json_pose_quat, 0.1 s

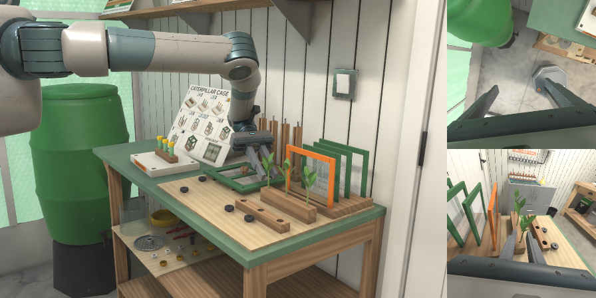R 496 -571 89, -57 -67 -47, -77 64 0, 26. L 397 419 339, 0 0 -100, 0 -100 0, 128. Base. Camera -484 -1012 456, 83 50 -26, 52 -86 0
{"right": {"position": [0.496, -0.571, 0.089], "rotation": [0.467, 0.363, -0.777, 0.216], "gripper": 0.026}, "left": {"position": [0.397, 0.419, 0.339], "rotation": [0.000, -1.000, 0.000, 0.001], "gripper": 0.128}, "base": [0.000, 0.000, 0.000]}

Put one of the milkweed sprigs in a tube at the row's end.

{"right": {"position": [0.496, -0.572, 0.088], "rotation": [0.469, 0.359, -0.778, 0.213], "gripper": 0.000}}
